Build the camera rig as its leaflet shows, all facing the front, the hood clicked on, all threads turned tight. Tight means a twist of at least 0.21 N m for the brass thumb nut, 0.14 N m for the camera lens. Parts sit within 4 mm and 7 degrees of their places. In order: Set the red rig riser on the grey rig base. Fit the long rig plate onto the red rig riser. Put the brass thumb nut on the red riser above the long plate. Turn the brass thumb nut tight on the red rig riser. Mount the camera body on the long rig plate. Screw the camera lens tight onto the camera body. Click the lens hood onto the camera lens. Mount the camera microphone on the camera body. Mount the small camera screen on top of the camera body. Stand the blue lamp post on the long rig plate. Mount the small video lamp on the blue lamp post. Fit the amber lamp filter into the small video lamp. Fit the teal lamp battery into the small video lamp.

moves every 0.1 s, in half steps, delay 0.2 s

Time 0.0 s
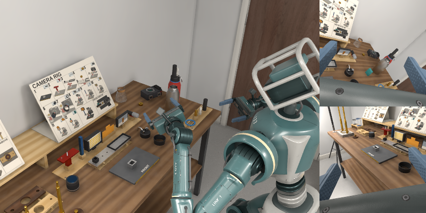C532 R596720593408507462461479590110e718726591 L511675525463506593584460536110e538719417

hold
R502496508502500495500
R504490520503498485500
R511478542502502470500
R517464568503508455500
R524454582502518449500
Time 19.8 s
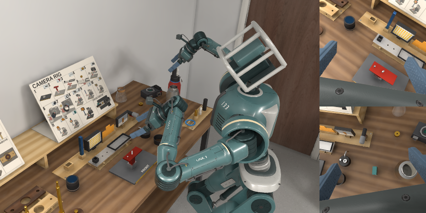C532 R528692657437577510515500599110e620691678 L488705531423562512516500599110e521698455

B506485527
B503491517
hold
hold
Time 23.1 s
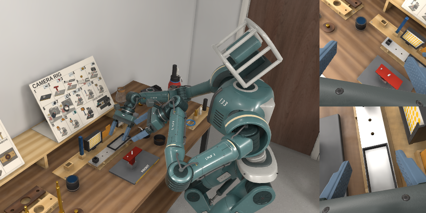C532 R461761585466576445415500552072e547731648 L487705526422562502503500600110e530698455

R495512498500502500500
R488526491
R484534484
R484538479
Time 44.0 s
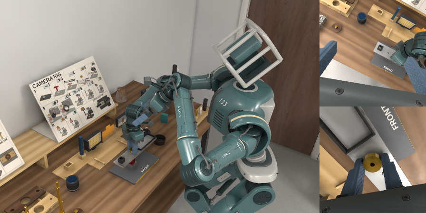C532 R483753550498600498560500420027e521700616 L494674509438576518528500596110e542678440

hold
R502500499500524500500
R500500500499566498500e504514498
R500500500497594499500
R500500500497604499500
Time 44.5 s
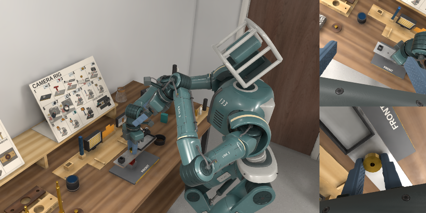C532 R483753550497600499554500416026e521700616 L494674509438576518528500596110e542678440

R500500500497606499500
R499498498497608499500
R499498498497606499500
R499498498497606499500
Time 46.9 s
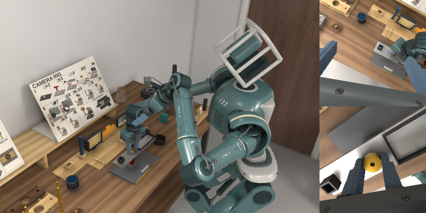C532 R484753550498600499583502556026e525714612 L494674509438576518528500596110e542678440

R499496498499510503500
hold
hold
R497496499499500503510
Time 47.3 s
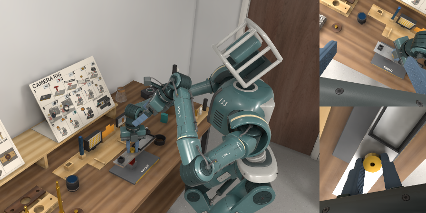C532 R484753550499600499598501522026e525715611 L494674509438576518528500596110e542678440

R497496499499500503509
hold
hold
R501502502500476500500
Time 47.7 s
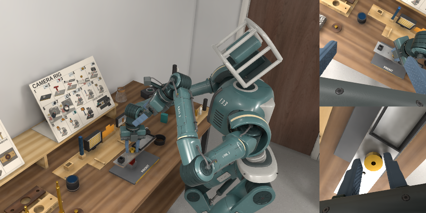C532 R483752550498600499598503521036e525715611 L494674509438576518528500596110e542678440

R503502501501436502500
R500500500503408501500
R500500500503400501500
R500500500503398501500
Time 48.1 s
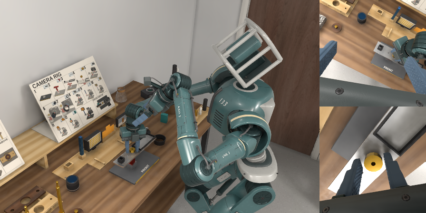C532 R484753550497600499591503542035e525714613 L494674509438576518528500596110e542678440

R502500499501398502500
R500500500501396502500
R500500500503398501500
R500500500504398503500
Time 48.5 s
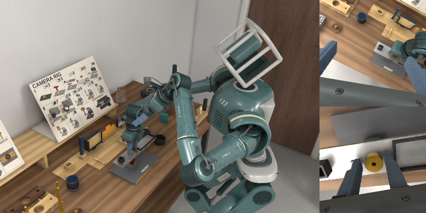C532 R484753550498600499537502593035e523710614 L494674509438576518528500596110e542678440

R500500500501398502500
R500500500503398501500
R500500500503398501500
R500500500501398502500
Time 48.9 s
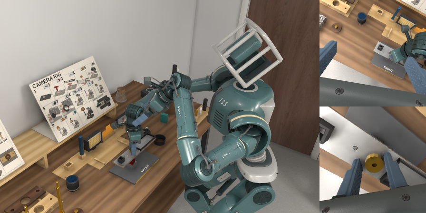C532 R483753550497600499463500593035e522706615 L494674509438576518528500596110e542678440

R500500500501398502500e498496501
R500500500503396501500
R502500499503398501500
R500500500501398502500
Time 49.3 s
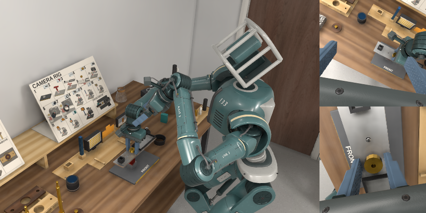C532 R483753550498600498409498542035e522704616 L494674509438576518528500596110e542678440

R500500500501396502500
R500500500503398501500
R500500500504398503500
R500500500501398502500
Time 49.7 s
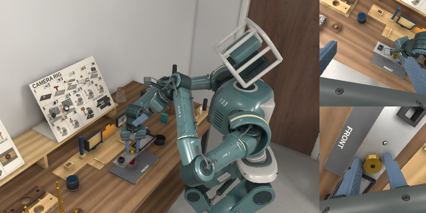C532 R483753550498600498406497467035e521701616 L494674509438576518528500596110e542678440

R500500500503398501500
R500500500503422501500
R500500500500460500500
hold
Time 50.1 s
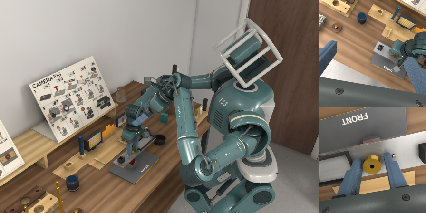C532 R484753550498600498446497416035e521699616 L494674509438576518528500596110e542678440

R500500500500500500500
R500500500500502500474
hold
R500500500500500500500
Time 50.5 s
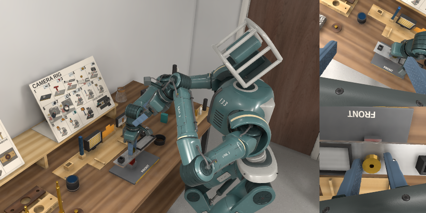C532 R483753550498600498470498405035e521698617 L494674509438576518528500596110e542678440

hold
R500500500500524500500
R500500500499566498500
R500500500497594499500
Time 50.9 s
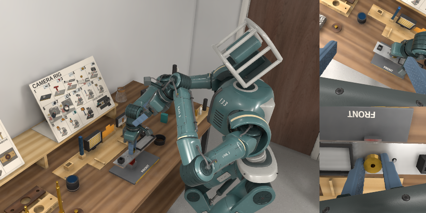C532 R483753550498600498470498405026e521698617 L494674509438576518528500596110e542678440

R500500500497604499500e502514499
R500500500497606499500
R499500498497606499500
R499500498497606499500
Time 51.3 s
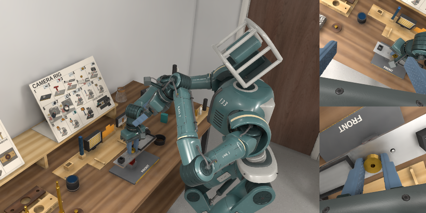C532 R484753550497600499421497439026e521700617 L494674509438576518528500596110e542678440

R497500499497604499500
R497498499497606499500
R497498499496606500500
R497498499496606502500e504518500
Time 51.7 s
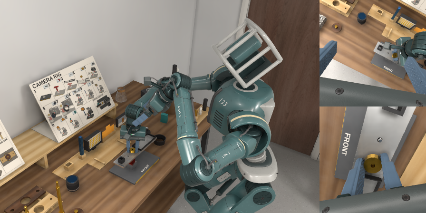C532 R484753550498600499401498512026e522702616 L494674509438576518528500596110e542678440

R497498499498606501500
R497498499498606501500
R497498499498606501500
R500498500498606501500
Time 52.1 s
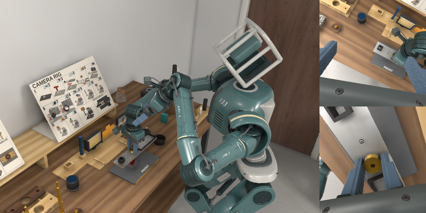C532 R484753550499600499439500579026e522706615 L494674509438576518528500596110e542678440

R500498500498606501500
R500498500497606499500
R497498499497606499500
R497498499497604499500
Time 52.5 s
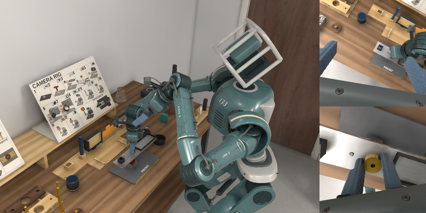C532 R484753550498600499512502599026e523708615 L494674509438576518528500596110e542678440

R499496498497606499500
R499496498497606499500e507520492
R499496498496606500500
R497496499496606500500
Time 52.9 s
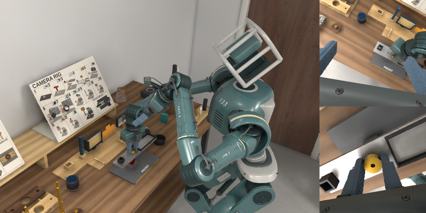C532 R484753550498600499579502562026e524711613 L494674509438576518528500596110e542678440

R497496499496606502500
R496496497498584501500
R496496497498542501500
hold
